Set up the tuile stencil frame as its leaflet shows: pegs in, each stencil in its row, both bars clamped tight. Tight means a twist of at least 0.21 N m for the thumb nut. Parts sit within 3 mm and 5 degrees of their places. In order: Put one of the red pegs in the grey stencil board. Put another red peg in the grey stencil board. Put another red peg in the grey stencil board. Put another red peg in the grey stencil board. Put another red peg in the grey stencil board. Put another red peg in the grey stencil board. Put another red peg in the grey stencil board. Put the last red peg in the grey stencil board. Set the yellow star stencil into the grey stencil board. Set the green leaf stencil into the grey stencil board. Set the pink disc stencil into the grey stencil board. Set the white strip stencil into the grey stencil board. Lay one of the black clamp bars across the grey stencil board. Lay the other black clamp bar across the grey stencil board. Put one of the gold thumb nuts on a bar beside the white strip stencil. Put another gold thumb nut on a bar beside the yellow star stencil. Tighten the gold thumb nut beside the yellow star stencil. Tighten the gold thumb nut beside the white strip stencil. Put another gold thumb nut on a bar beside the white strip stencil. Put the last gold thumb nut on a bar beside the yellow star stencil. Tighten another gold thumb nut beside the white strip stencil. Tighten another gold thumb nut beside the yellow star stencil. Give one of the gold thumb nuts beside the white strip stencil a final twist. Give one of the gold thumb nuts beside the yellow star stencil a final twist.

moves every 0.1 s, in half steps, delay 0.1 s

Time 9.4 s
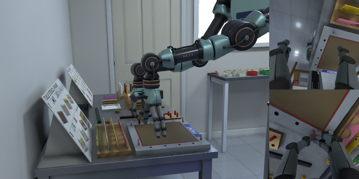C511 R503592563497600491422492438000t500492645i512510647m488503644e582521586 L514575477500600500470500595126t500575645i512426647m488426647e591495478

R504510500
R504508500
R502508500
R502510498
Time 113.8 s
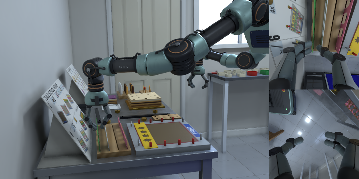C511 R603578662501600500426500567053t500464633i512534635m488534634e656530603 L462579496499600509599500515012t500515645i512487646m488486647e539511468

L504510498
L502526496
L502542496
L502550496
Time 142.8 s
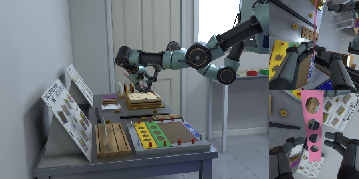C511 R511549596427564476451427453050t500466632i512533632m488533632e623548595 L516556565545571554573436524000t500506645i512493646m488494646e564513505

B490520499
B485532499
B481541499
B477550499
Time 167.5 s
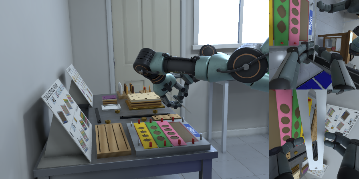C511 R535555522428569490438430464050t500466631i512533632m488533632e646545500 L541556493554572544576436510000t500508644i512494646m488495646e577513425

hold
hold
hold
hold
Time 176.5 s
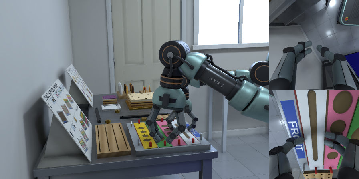C511 R552600532499600501401500487050t500466632i512533634m488533634e627533506 L518563423488599505592513462012t500515645i512486646m488486647e592540393

R502480500i500503502
R502454500t500499501i500503502m500502501
R502418498i500501500
R504400498t500499501i500499499
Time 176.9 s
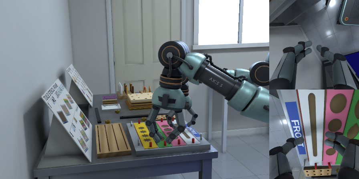C511 R551594532500600501401500488053t500466633i512536636m488535635e628533506 L518564423488599505592513462012t500515645i512486646m488486647e592540393

R504414498t500499501
R504438500498500500500m500500499
R504470500t500499500
R502488502
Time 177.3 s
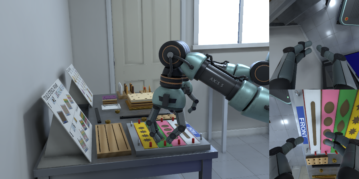C511 R552578531499600500401499488053t500464634i512535635m488535635e627533505 L518563423488599505592513462012t500515645i512486646m488486647e592540393

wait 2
Rm500500501
Rt500494505i500506505m500506505
Rt500481511i500519511m500518511
Rt500470512i500530512m500530512
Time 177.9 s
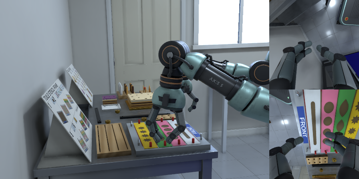C511 R552578531500600500401500488057t500463635i512536636m488537636e626532505 L518563423488599505592513462012t500515645i512486646m488486647e592540393

Rt500471507i500527508m500527508
Rt500480501i500520501m500520501
Rt500490499i500510499m500510499
hold
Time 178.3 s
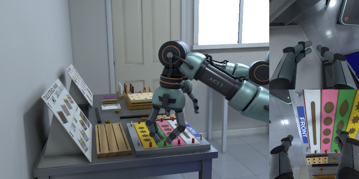C511 R552578532500600500401500488123t500429646i512569648m488569647e626532505 L518564423488599505592513462012t500515645i512486646m488486647e592540393

Rm500502500
R502496498 L502498498t500504500i500496500m500496500
R502476498 L501498482500494500500t500510500i500490500m500490500
R502454500 L497500458500488500500m500491500
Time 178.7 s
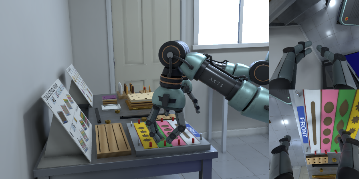C511 R552577531500600500401500488126t500425645i512574647m488574646e626532505 L518564423488599505592513462013t500516645i512486646m488485647e592540392

R502440500 L495502422502478498500
R504440498 L492504390502468496500
R502460496 L488502370502462496500
R502482496 L489502366504460496500
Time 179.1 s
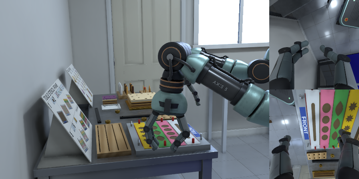C511 R552567532499600500401499488126t500425645i512574646m488574647e625531506 L517564408488599504596512476031t500525645i512477646m488477647e590540378

L489502366502460496500
L489504366502460494500
L491504368502460494500
L491502366500460494500
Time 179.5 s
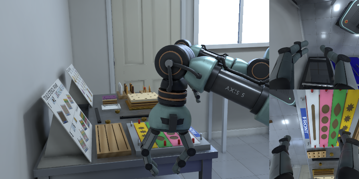C511 R552565531499600500401500488126t500425645i512574646m488574647e624530505 L514565381491600503599509505032t500525645i512476646m488477647e590531351

L490502370500462496500
L489502366500460496500
L489502366500460494500
L489502368500460494500
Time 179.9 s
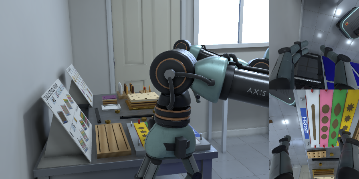C511 R552565531500600500401500488126t500425645i512574646m488574647e624530506 L511566352494600502594505533032t500525645i512476646m488477647e591518333

R502500502 L490502372498462494500
L490502380498464496500
L493500408498472496500
L496498436498480498500
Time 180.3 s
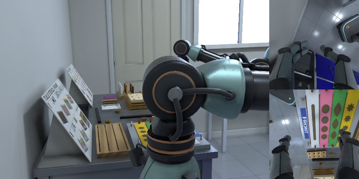C511 R552565531500600500401500488126t500425645i512574646m488574647e624530506 L508568325499600501581500558032t500525645i512476646m488477647e589510329

R504498502 L501498470
L502498490498498500500
L504498500498500500500
hold
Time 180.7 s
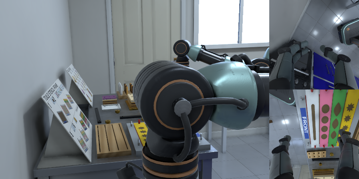C511 R552565531500600500401500488126t500425645i512574646m488574647e624530506 L507568316500600501576500565032t500525645i512476646m488476647e586508330

hold
hold
L506496504
hold
hold
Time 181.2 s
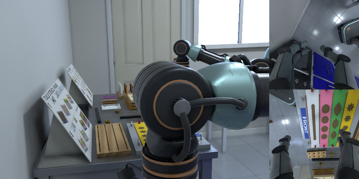C511 R552565531500600500401500488126t500425645i512574646m488574647e624530506 L507568316500600500576500565032t500525645i512476646m488476647e586508330

hold
hold
B502496498
B507490496
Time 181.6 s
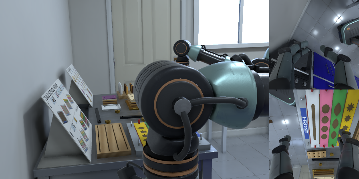C511 R552565531500600500401500488126t500425645i512574646m488574647e624530506 L507568316500600500576500565032t500525645i512476646m488476647e586508330

B513481492
B518473489
B523465485
B527458483
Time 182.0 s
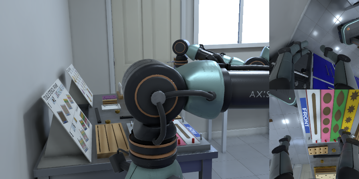C511 R552565544500600501400500490126t500425645i512574646m488574647e624530515 L502568330500600500578500563032t500525645i512476646m488476647e582508340

B531453480
B534448478
B536445477
B538441476
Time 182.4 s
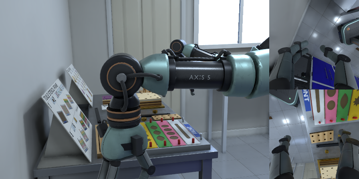C511 R555565575500600500400500496126t500425645i512574646m488574647e625530540 L492568365500600500581500558032t500525645i512476646m488476647e573508368

B539439475
B539440475
B539440474
B537444476
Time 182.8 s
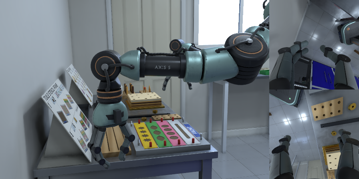C511 R560565613500600500400500503126t500425645i512574646m488574647e627530573 L482568408500600500585500552032t500525645i512476646m488476647e564508405

B534447477
B532450479
B528457482
B525463484
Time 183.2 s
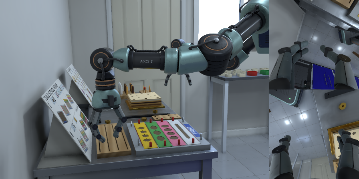C511 R568566646500600500400500510126t500425645i512574646m488574647e632530601 L477568446500600500588500547032t500525645i512476646m488476647e557508438

B520469487
B515477491
B509486494
B504494497
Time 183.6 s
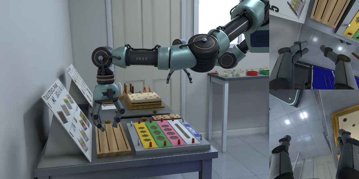C511 R573566664500600500401500513126t500425645i512574646m488574647e636530619 L475568467500600500590500544032t500525645i512476646m488476647e555508458

B504497498
B511493496
B519487492
B527481489
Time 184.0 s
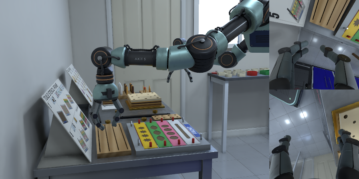C511 R573564666499600501401499514126t500425645i512574646m488574647e636530623 L473568470500600501590500543032t500525645i512476646m488476647e553508463

B535475486
B542470483
B547466481
B550463479
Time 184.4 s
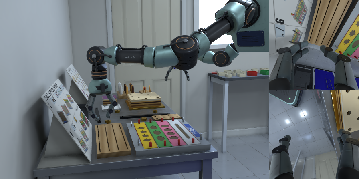C511 R573566690500600500402500519126t500425645i512574646m488574647e634530640 L465568499500600500592500539032t500525645i512476646m488476647e545509484

R504496494500500500500 B554460477
R504498500 B556459476
B557458476
B558456475
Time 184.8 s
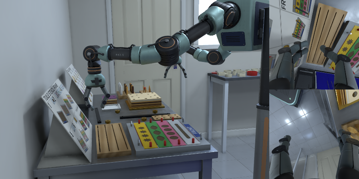C511 R576565722500600500403500525126t500425645i512574646m488574647e634530668 L455568539500600500595500533032t500525645i512476646m488476647e535508518

B557457476
B554461477
B552462478
B547466480
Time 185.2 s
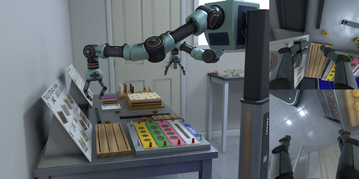C511 R581565757500600500405500532126t500425645i512574646m488574647e635530699 L448568582500600500597500526032t500525645i512476646m488476647e526508556

B543468482
B537473484
B530478487
B523484490
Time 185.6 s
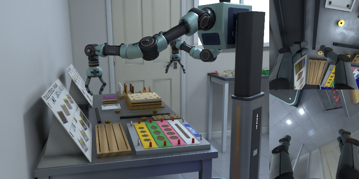C511 R586565781500600500407500536126t500425645i512574646m488574647e637530721 L444568613500600500598500521032t500525645i512476646m488476647e521508584

B514490494
hold
hold
hold
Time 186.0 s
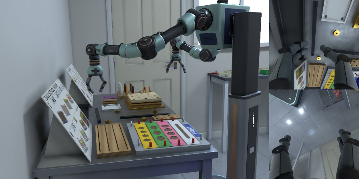C511 R588566788500600500407500538126t500425645i512574646m488574647e638530730 L444568623500600500598500520032t500525645i512476646m488476647e519508595

hold
hold
hold
hold
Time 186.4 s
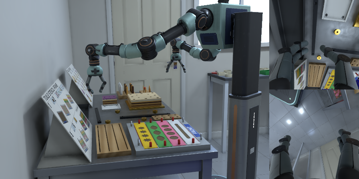C511 R588565787500600500407500538126t500425645i512574646m488574647e638530729 L444568621500600500598500520032t500525645i512476646m488476647e519508595

hold
hold
hold
hold
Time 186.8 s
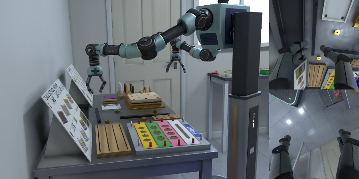C511 R588565787500600500407500538126t500425645i512574646m488574647e638530729 L444568622500600500598500520032t500525645i512476646m488476647e519508595

R504504502 L504500502
R504516502e498514502 L504514502e500518506
R504532500e498532502 L504530500e500536504
R502544498e498544502 L504544498e500548504
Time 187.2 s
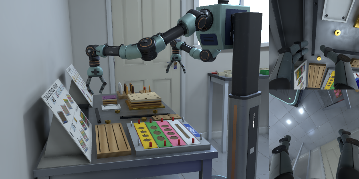C511 R588568787500600500407500538126t500425645i512574646m488574647e638531730 L444570622500600500598500520032t500525645i512476646m488476647e519509595

R500544498e498544502 L502544498e500546506
R502538498e498540502 L504538498e498544504
R504526500e498530502 L506524500e498532504
hold
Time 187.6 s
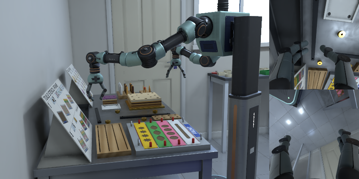C511 R588577787500600500407500538126t500425645i512574646m488574647e638541729 L444580622500600500598500520032t500525645i512476646m488476647e519519595

hold
L504496498
hold
hold
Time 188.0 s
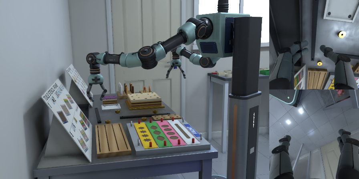C511 R588577787500600500407500538126t500425645i512574646m488574647e638542730 L444580622500600500598500520032t500525645i512476646m488476647e519521595

L502508494
L502516490
L502514490500502500500
hold
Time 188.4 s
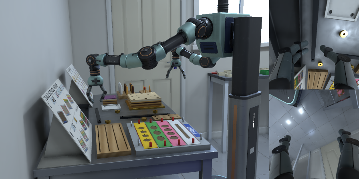C511 R588578787500600500407500538126t500425645i512574646m488574647e638542730 L444583620500600500598500519032t500525645i512476646m488476647e519521595

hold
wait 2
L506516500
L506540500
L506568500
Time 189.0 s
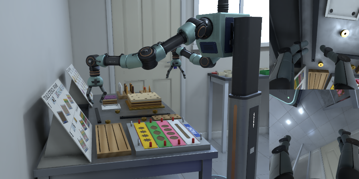C511 R588578787500600500407500538126t500425645i512574646m488574647e638542730 L443584620500600500598500519032t500525645i512476646m488476647e520522596

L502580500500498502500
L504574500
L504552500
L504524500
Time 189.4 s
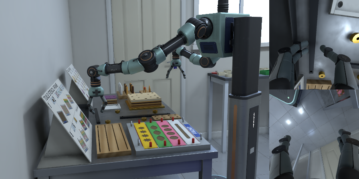C511 R588578787500600500407500538126t500425645i512574646m488574647e638542730 L444600620500600500598500520032t500525645i512476646m488476647e520526603

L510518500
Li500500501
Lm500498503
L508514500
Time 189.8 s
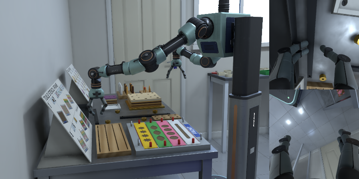C511 R589578787500600500407500538126t500425645i512574646m488574647e638542730 L443601620498600499598502519031t500525645i512476646m488478645e520527604

L510498500m500497504
L510476500m500496504
L506442500
L504412498
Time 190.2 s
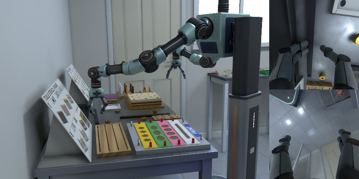C511 R588578787500600500407500538126t500425645i512574646m488574647e638542730 L444599621499600499598501519033t500525645i512476647m488475648e521527602

L506414498m500501499
L508438498m500502498
L506470498
hold
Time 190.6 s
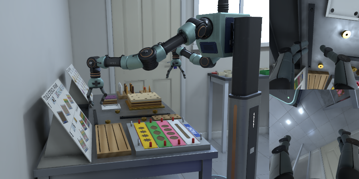C511 R588577787500600500407500538126t500425645i512574646m488574647e638542730 L444584620499600500598501519032t500525645i512476647m488476648e520522595

L502498500
hold
Lt500504500i500496499m500495500
L506496496500502500500t500513500i500487499m500487500
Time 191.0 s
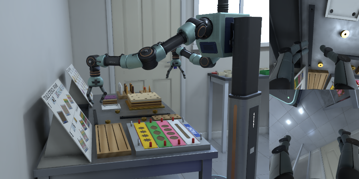C511 R588578787500600500407500538126t500425645i512574646m488574647e638542730 L443583620500600500598500520032t500525645i512476647m488477647e520521595

L508496494500504500500t500520501i500479500m500479500
L508498492500504500500t500517500i500482500
L510502490
L510506486
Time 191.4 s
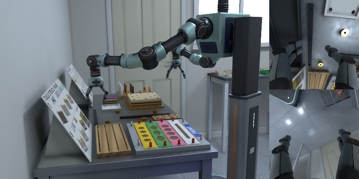C511 R588578787500600500407500538126t500425645i512574646m488574647e638542730 L444583620500600500598500518066t500542646i512459647m488459647e520521594

L513510482
L513514482
L513518484
L510520486
